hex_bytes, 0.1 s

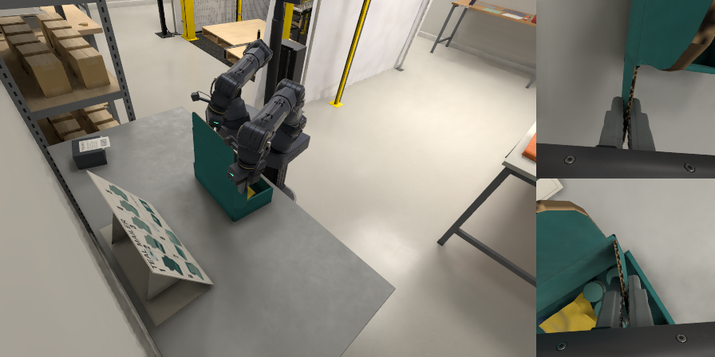R -177 667 902, -37 92 -8, -20 0 98, 5. L -15 667 639, -9 99 10, 74 0 67, 4. Base. Camera 885, 7 69 72, 99 -10 0

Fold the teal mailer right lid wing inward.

7FF8158008347FF780965800800800800800800EF4800800800
